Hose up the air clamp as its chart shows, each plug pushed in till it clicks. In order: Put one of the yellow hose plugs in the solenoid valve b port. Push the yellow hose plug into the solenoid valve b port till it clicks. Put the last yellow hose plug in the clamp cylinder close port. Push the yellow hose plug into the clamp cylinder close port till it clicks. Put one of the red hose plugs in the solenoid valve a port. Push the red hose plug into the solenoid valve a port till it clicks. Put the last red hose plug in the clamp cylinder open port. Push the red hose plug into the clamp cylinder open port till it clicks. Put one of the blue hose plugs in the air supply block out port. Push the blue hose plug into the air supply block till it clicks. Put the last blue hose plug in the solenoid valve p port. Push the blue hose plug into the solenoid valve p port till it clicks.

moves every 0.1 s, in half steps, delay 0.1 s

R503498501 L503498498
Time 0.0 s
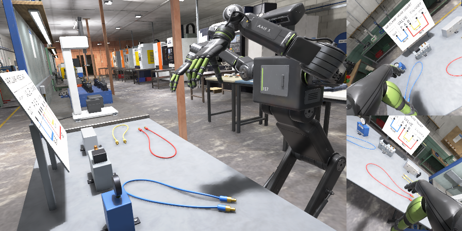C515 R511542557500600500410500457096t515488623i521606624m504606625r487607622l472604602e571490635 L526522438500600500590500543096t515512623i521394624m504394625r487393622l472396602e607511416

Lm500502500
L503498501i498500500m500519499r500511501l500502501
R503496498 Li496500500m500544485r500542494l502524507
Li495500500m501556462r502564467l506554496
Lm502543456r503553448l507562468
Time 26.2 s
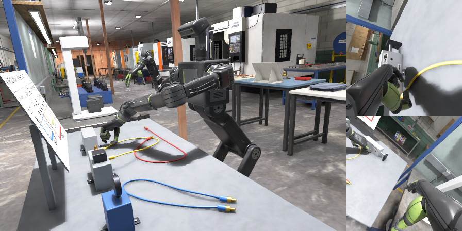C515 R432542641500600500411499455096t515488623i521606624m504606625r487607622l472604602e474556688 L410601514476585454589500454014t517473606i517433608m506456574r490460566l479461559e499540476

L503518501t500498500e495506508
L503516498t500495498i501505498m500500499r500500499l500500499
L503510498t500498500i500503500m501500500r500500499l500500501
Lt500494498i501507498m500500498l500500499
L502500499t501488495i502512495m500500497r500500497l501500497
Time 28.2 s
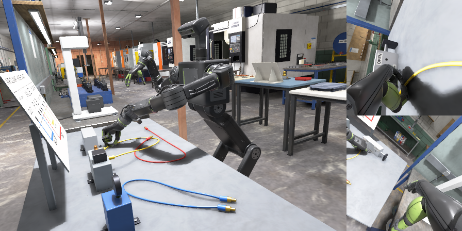C515 R432542641499600500411499455096t515488623i521606624m504606625r487607622l472604602e474556688 L410605514476585454589500454000t518460605i519445607m506455563r490457556l478458551e498541477

L502500499t503480487e515546498
Li504519488e516560504
Li504519487e517560509
L502500499e516558511
Lt503479486i504520486e516560516
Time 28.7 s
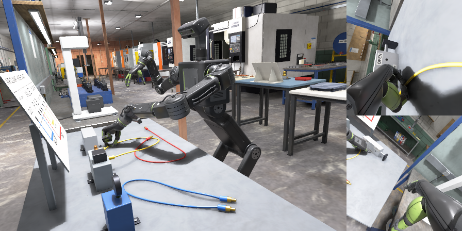C515 R432542641499600500411499455096t515488623i521606624m504606625r487607622l472604602e474556688 L410605514476585454589500454000t518460606i519445607m506455563r490457556l478458551e502555478

L502500499e517556517
Le515552521
Lt503479485
Li504520485
hold
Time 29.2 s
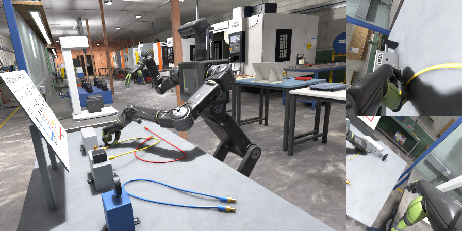C515 R432542641499600500411499455096t515488623i521606624m504606625r487607622l472604602e474556688 L410605514476585454589500454000t518460606i519445608m506455563r490457556l478458551e505565481

hold
L506496499
L512492497500502500500
L524488493501512502500t503480486i504519486
L536488490501520502500t502484490i503515490m500499499l500500499
L545488485500528500500t502489493i502511493m500499498r500499499
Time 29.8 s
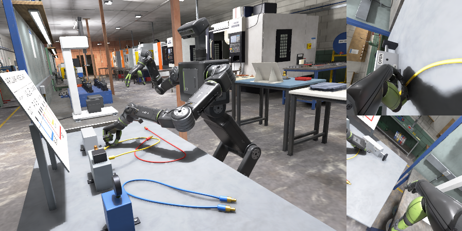C515 R432542641500600500411500455096t515488623i521606624m504606625r487607622l472604602e474556688 L413604513473585455586500449000t518460606i519445608m506455563r490457556l478458551e509565476

L551492484500536500500t501490494i502510494m500499499
L554494481502540499500t501488493i502511493
L558498479502540499500t502486491i502513491m500500501l501500501
L556502480500538500500t502484490i502515490r500501501
L552504483500534500500t502483489i502516489l500500501
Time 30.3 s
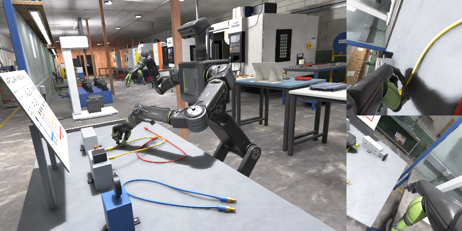C515 R432542641499600500411499455096t515488623i521606624m504606625r487607622l472604602e474556688 L427603509460585467564500423000t518460606i520445608m506454562r490456555l478458550e524560462

L537506487502522499500t501487492i502512492m500501503r500501502l500501501
L516508492502510499500t501498497i501502497m500501506r500502506l501502505
L506506499502504499500t500507500i499494500m500503507r500501506l501502505
Lt500509500i499492500m500501508r500501504
Lt500510501i499492500r500500502
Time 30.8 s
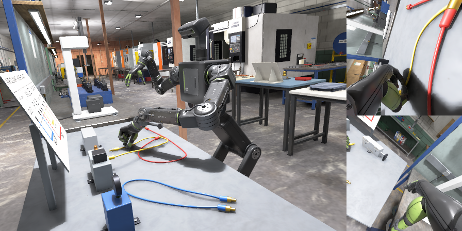C515 R432542641500600500411499455096t515488623i521606624m504606625r487607622l472604602e474557688 L433605507456586473552500415000t518463606i519442608m506457569r490459561l478460555e529558459

L503498498t500505501i500496500m500499504r500500502l500500502
Lt500501500i500499500r500500502
Lt499503500i499496500r500500502
L502494499i499497500m500500501r500500502l500500502
L499488498t500504500
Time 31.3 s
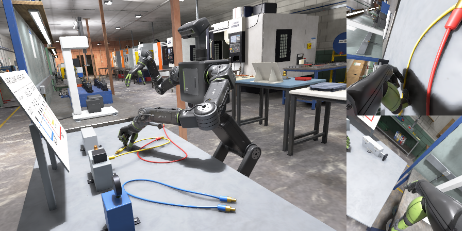C515 R432542641499600500411499455096t515488623i521606624m504606625r487607622l472604602e474557688 L433605507456586473552500415011t517471606i517435608m506456574r490459564l478460558e529558459

L495476496500502500500i500499500r500501501
L490470492500504500500r500501501
L480476486498508501500l501501501
L470486481500512500500
L466492478500516500500
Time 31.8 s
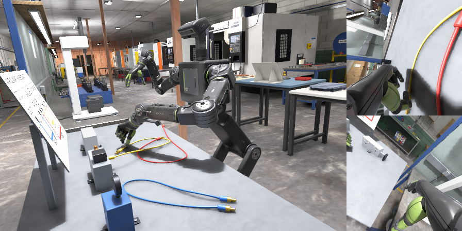C515 R432542641499600500411499455096t515488623i521606624m504606625r487607622l472604602e474557688 L429600505455586475548500412014t517474606i517433608m506456574r490460566l478461560e525554459

L466494478500518500500
L471494483501514502500
L480494486501510502500
L490496492
hold
